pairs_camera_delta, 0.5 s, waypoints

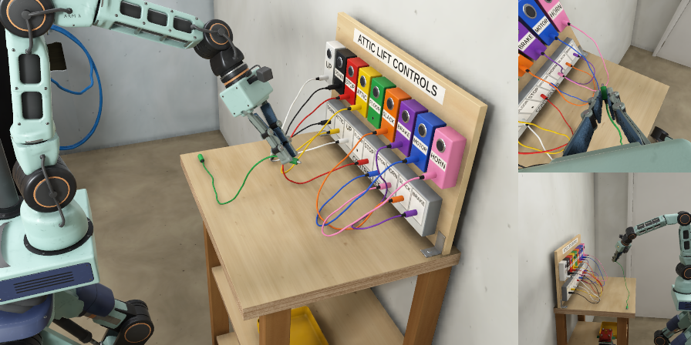R 57 -44 1159, 54 82 19, -47 49 -74, 13. Base. Camera 823, 0 -83 -55

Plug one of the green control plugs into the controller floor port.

position x=+48 y=-54 z=+156 rotation rx=+0.4 ry=-27.6 rz=-18.5 grip=-13 | base forward=+0 left=+0 turn_left=+0.0
